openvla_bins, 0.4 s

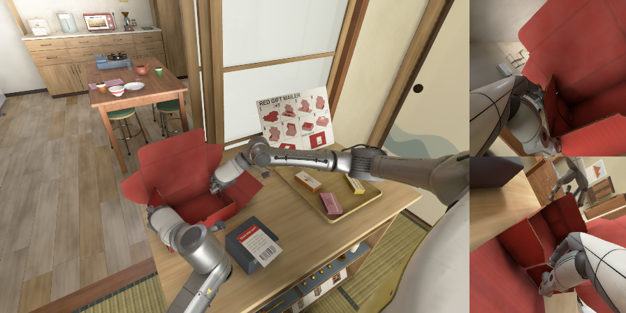R -66 129 863, -37 56 74, -76 28 -59, 0, tips 19 43 122, 20 58 124, 7 48 68, -11 47 60. L -206 210 665, -36 52 78, 66 73 -18, 71, tips 11 -7 134, 25 -94 136, 6 -94 136, -11 -43 71. Base. Camera 667, 1 -80 -60

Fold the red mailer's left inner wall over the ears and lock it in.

128 128 128 128 128 128 0 128 128 128 128 128 128 128 128 128 128 128 128 134 131 135 128 150 146 153 128 123 128 128 130 128 128 131 127 128 128 127 128 128 128
